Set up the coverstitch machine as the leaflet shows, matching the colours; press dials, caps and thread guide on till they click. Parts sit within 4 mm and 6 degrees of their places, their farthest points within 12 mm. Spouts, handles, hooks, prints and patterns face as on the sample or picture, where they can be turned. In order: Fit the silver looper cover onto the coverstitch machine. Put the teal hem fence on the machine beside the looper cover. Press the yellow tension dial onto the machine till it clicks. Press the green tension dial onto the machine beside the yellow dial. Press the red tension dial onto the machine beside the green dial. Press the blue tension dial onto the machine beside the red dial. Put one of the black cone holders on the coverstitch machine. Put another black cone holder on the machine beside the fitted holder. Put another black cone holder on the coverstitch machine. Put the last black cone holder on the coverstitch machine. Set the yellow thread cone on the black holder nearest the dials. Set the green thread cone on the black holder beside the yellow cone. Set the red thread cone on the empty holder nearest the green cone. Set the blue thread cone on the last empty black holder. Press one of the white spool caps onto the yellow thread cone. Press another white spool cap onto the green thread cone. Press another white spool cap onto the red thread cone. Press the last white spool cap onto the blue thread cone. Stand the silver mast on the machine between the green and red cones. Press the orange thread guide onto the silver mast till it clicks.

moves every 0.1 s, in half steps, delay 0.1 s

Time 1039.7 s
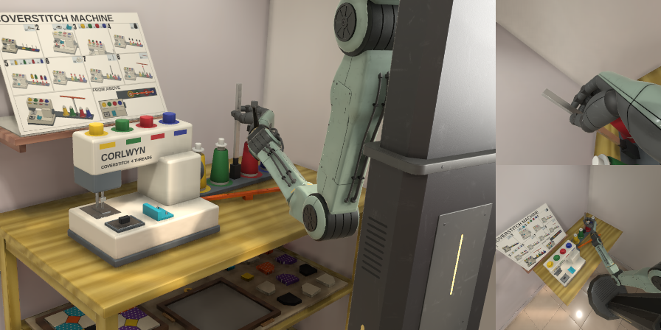C518 R501599668431500572572498569010t520541648i531570650m507570650r487552567e552618529

R500526500
R500526500
R500520500
R500514500
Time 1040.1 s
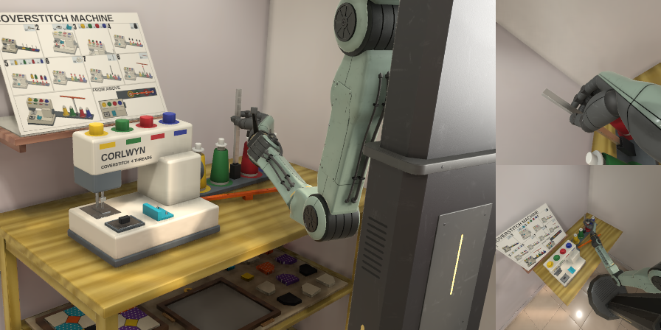C518 R501603668431500572572498569010t520541648i531570650m507570650r487552567e552618528

hold
hold
R501508503
R501504503
R500502500
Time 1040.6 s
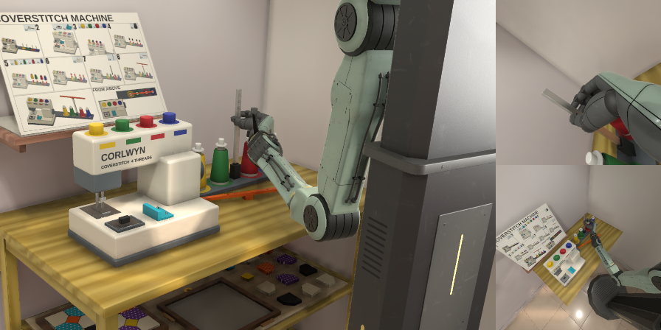C518 R501603668431500572572498569010t520541648i531570650m507570650r487552567e552618528

R500498500
hold
hold
Rt501521493i498489496m500488494
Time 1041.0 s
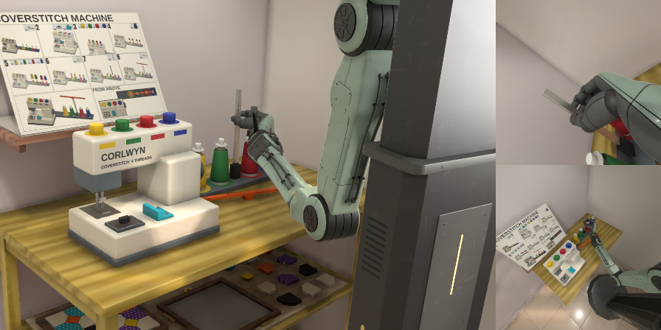C518 R501602669431501573573498569010t519541648i531570650m508570650r487552567e552618528

Rt500507498i499496499m500496498
Rt500499500i500501500m499500500
Rm499501500
Ri500501500
Rt500500499i500501500m500501500
Rt500498500i500503500m500503500
Rt500494500i500507500m501508500r500498503
Rt500494500i500506500m501507499r500497507
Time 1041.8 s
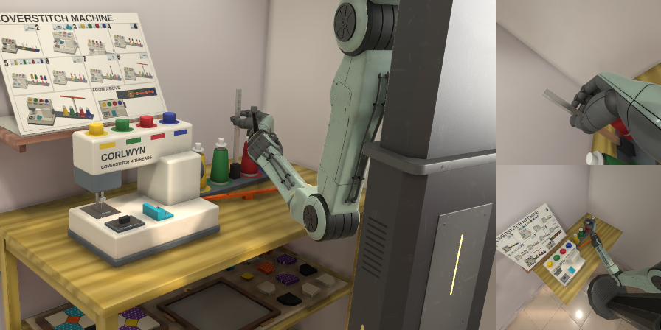C518 R501602669431501573573498569016t519538648i531573650m507573650r487552567e552618528

Rt500497500r500497508
Rm500501500r500498507
Rr500499505
Rr500500504
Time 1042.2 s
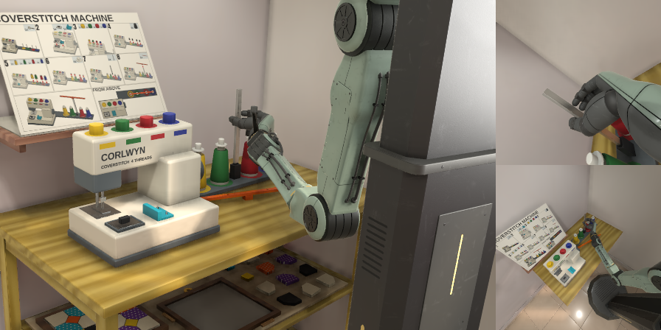C518 R501602669431501573573498569027t519533648i531579650m508579650r487548576e552618528

hold
R501500498
R508500491m501500500
R515500483
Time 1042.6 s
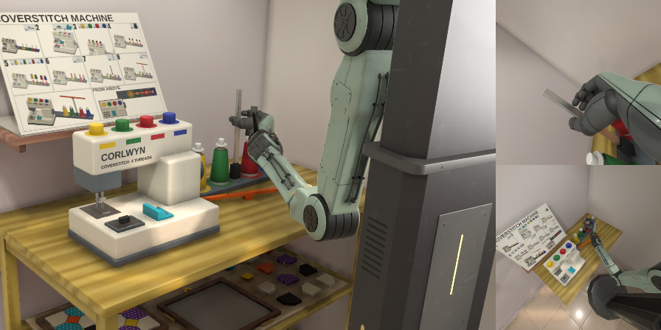C518 R501602668431501573573498569027t519533648i531579650m508579650r487548579e552618528

R522500476498498499500
R526502474496496495500t500498500i500502500m500502500
R517508480493492493500t500497500i500503500m500503500
R507510488491490492500
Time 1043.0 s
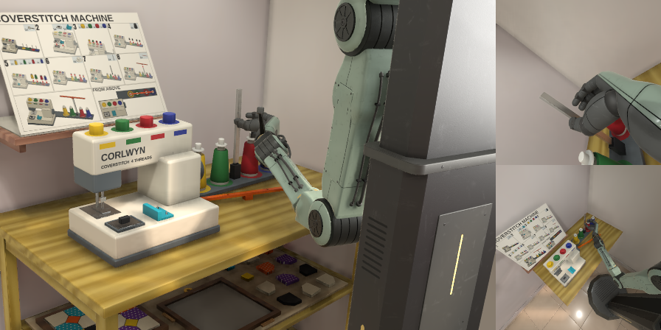C518 R506603663430504571571498571029t519532648i531580650m508580650r487548580e556619522

R504510493492490490500
R504508493490488489500
R503510492490486486500
R501512491489486484500
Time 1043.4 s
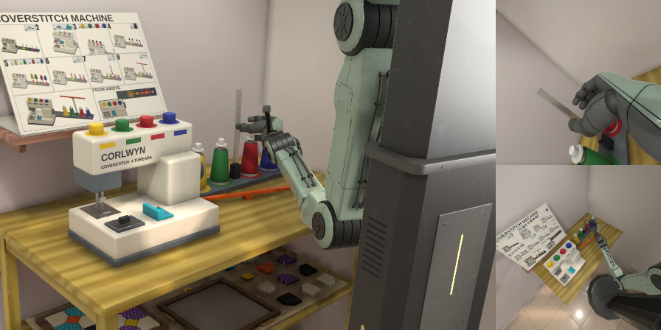C518 R507606661425513565565499576032t519530648i531582650m509582650r487548580e557619521

R501516491487484483500
R501516491487480480500
R502518489484478476500
R503518488485478474500
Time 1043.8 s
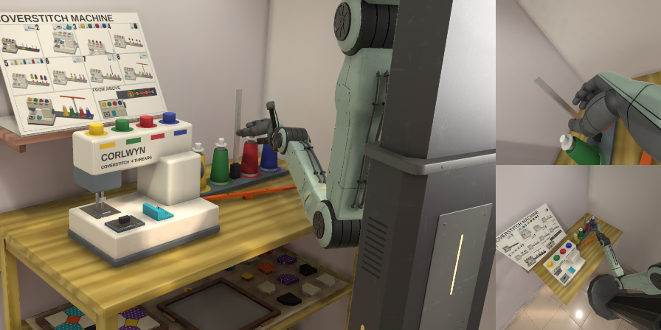C518 R507610659420529553555498583033t519530648i531582650m509582650r487548580e557619521

R503520488488476474500
R503520488488476474500
R502518489488478474500
R502520489491478473500
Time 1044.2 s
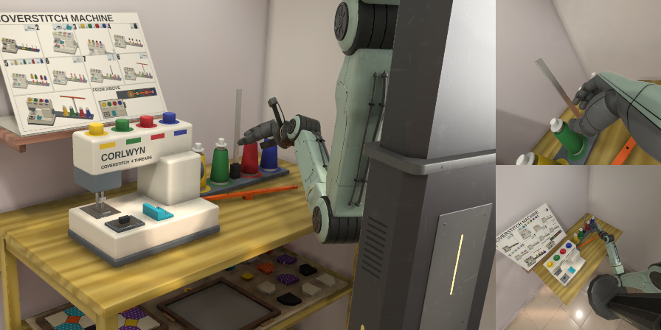C518 R507615655420549535539498592033t519530648i531582650m509582650r487548580e557619526

R503520488492478471500
R501520487494478472500
R501520487494476472500
R500520488496476472500
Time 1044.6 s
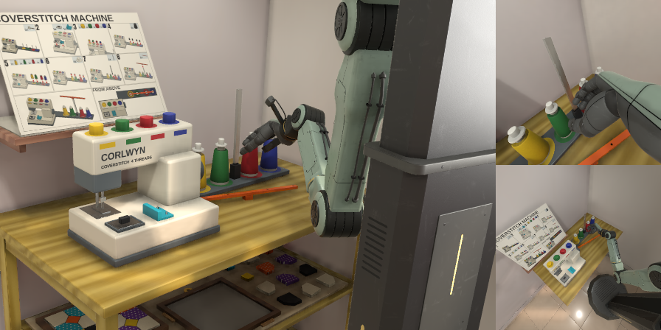C518 R508621651429569516520497598033t519530648i531582650m509582650r487548580e556618533

R500522488496478472500
R498522487499478471500
R497520486499478471500
R497520486501478472500
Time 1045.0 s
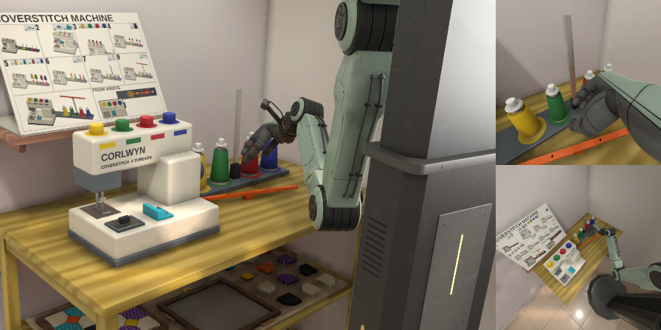C518 R509626648442582505504497600033t519530648i531582650m509582650r487548580e555617537

R500520486502476473500
R500522486504476472500
R498522485505478473500
R498524485505478473500
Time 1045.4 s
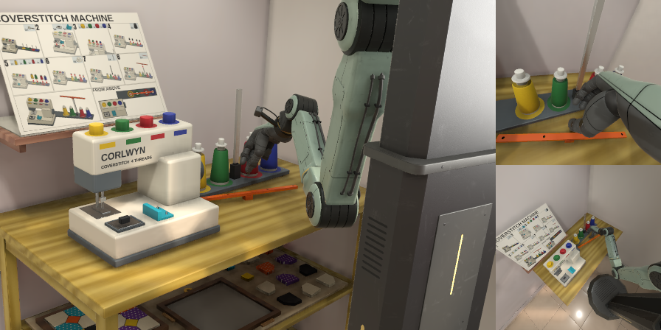C518 R509631645461592498485496599033t519530648i531582650m509582650r487548580e554616539

R498524485507476474500
R498522485509476475500
R499522483510478476500
R498520485509482477500
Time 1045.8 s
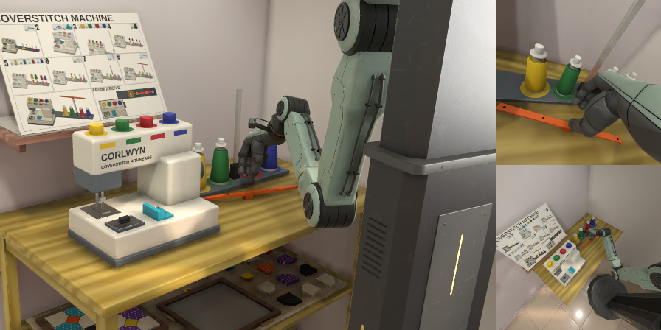C518 R510636641481598498467495594033t519530648i531582650m509582650r487548580e553616538

R498516487508486484500
R501510491507488488500
R500508493505492492500
R499504497500496496500
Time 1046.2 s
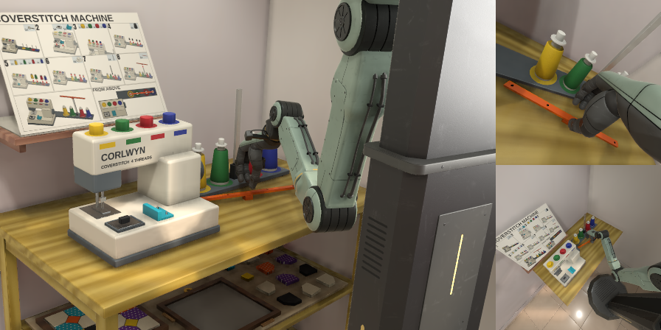C518 R510640638495600503455495589033t519530648i531582650m509582650r487548580e553617535

R498502499501498498500
R500502500
hold
hold
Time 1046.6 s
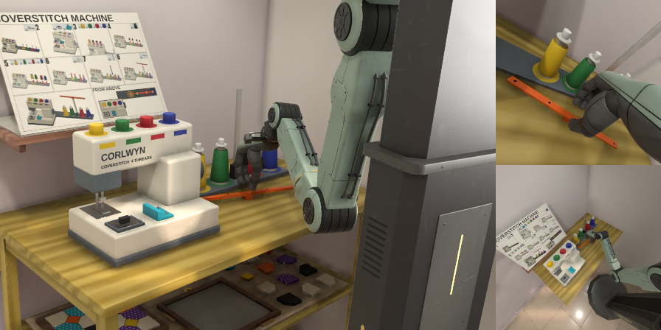C518 R510641638497600505453494588033t519530648i531582650m509582650r487548580e553617534

hold
R500508500
R501518498498498499500
R499526497
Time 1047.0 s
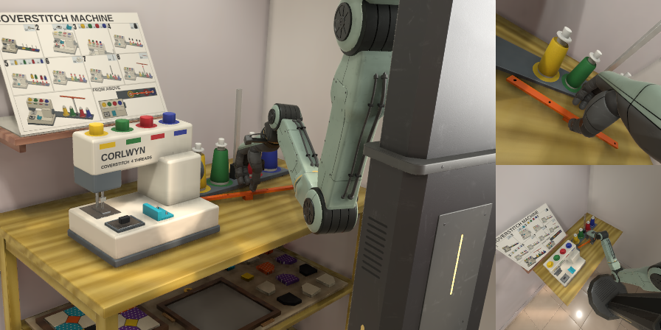C518 R510642638497600504453495588033t519530648i531582650m509582650r487548580e553617534

R500528500
R500524500
R501520498t500502500i500498500m500498500
R500512500t500505500i500495500m500494500
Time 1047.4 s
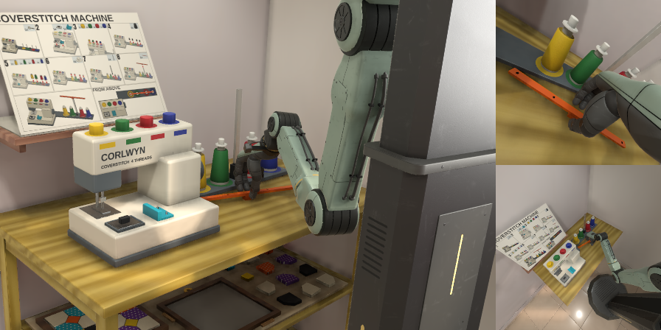C518 R510648638498600504452495588032t519531648i531581650m509582650r487548580e553618532

R500506500i500495500
Rt500504500i500495500m500494500
Rt500504500i500495500m500494500
Ri500495500m500494500
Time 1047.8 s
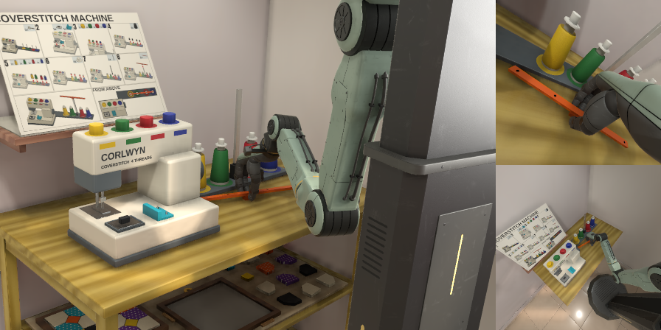C518 R510649638498600504452495588021t519536648i531576650m509575650r487548580e553618532

Rt500504500i500494500m500494500
Rt500499500i500494500m500499499
Rt501505499i500498499m499497498
Rt501513496i499496498m499495497r500500497
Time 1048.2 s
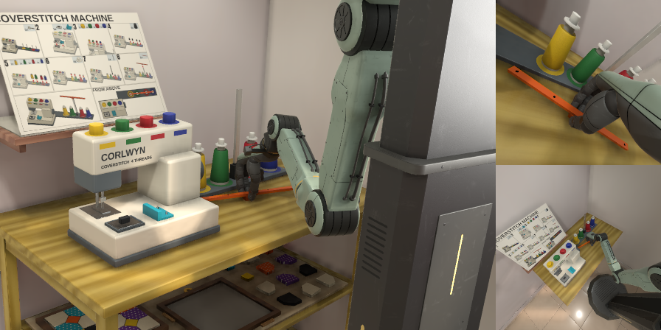C518 R510649638498600504452495588016t519536649i531570651m508571650r487548580e553618532

Rt502520494i498494497m499491496r500500496
Rt502520494i498492497
Ri499491497m500490496r500500497
Ri499491497r500500497
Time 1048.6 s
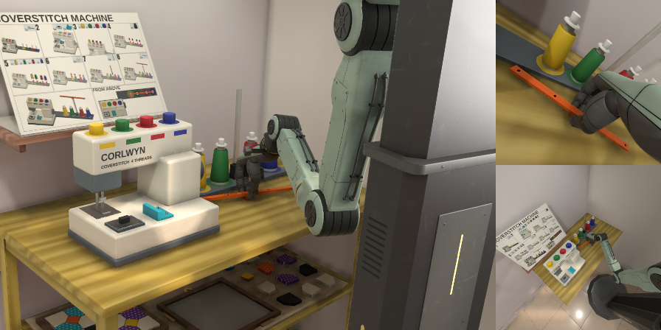C518 R510649638498600504452495588014t519538648i530571650m508571650r487548576e553618532

Rr500500497
Rr500501497
Rr500501497
R500498500
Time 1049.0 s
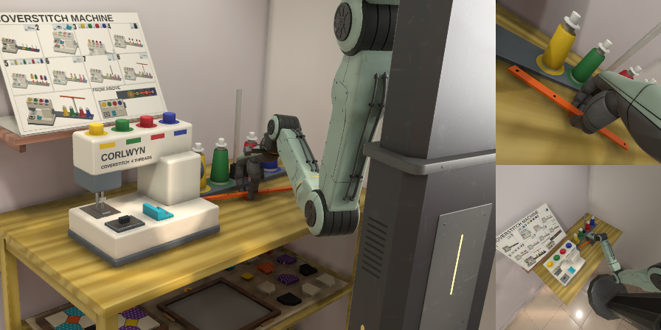C518 R510649638498600504452495588014t519538648i531571650m509571650r487549572e553618532

R500490500r500501497
R500478500
R501460503
R501440506500498500500r500502499
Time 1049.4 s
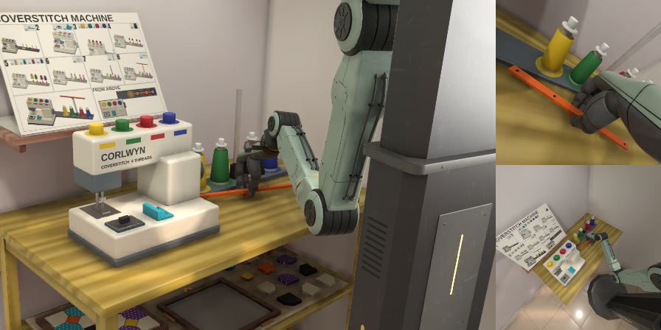C518 R510644638497600504452495588014t519538648i531571650m509571650r487550568e553617533

R502418513502494501500
R502404520502492501500
R503396525500490500500
R505394526500490500500
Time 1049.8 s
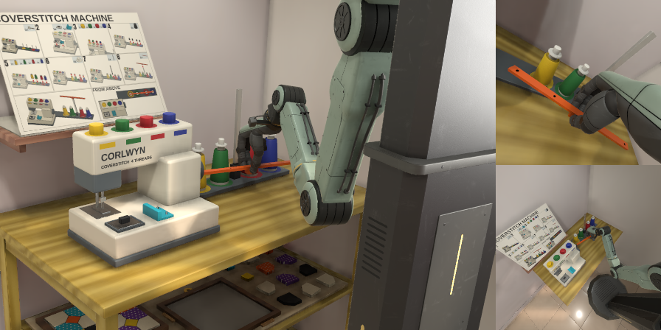C518 R510627641497600505449494586014t519538648i531571650m509571650r487552568e551616541

R503394525500490500500
R502396527500490500500
R501394529502490501500
R498396529502490501500
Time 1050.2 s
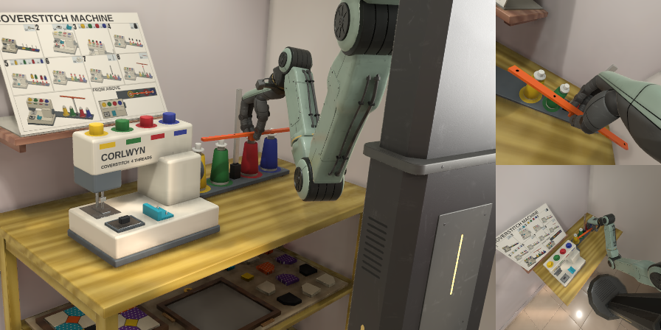C518 R511600648496600506441492581014t519538648i531571650m509571650r487552568e548606563

R495398535500488500500
R489402540498488499500
R479410548498490499500
R468418555498490499500
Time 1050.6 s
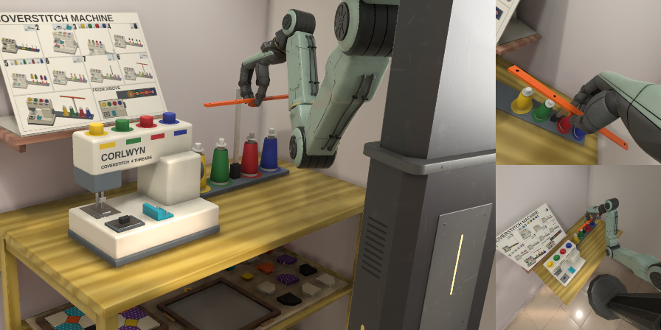C518 R509581655496600506435493576013t519538648i531571650m509571650r487552568e546595578

R465434553498490499500
R467452545498492499500
R473470535500494500500
R480482525
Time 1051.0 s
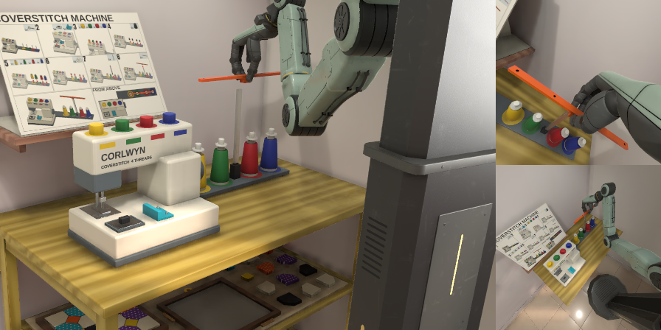C518 R502568666497600503430496571013t519538648i531571650m509571650r487552568e541580593

R489490514500498500500
R493494507
R497496505
hold
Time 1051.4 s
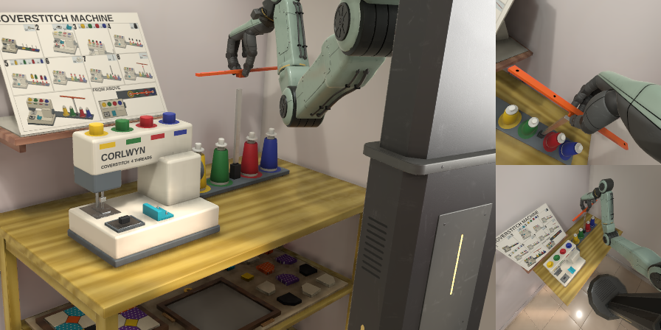C518 R500566669497600503429496570013t519538648i531571650m509571650r487552568e539575596

R500500500
hold
hold
R496512502500498500500
R495526504
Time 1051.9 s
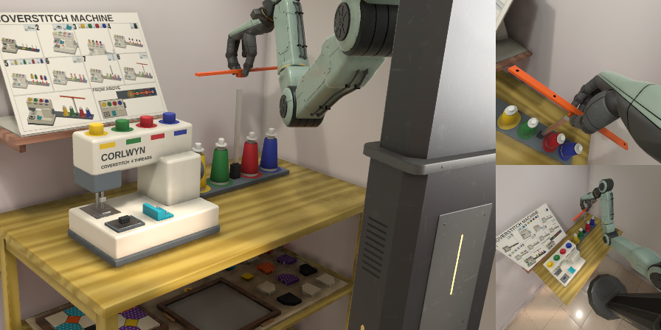C518 R500566670497600503429496570013t519538648i531571650m509571650r487552568e539575596

R496532502500498500500
R499528502
R500520500
R500516500
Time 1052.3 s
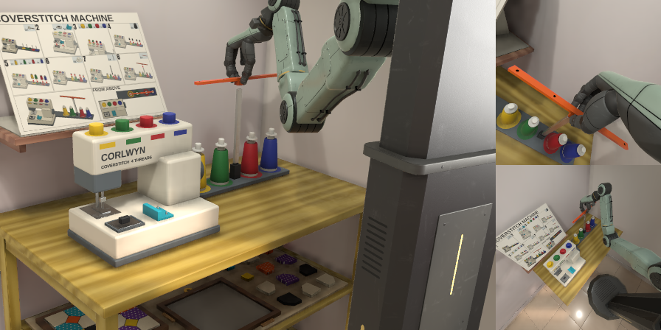C518 R499572670497600503428496569013t519538648i531571650m509571650r487552568e540578594

R500512500
R500508500
R500506500
R500506500
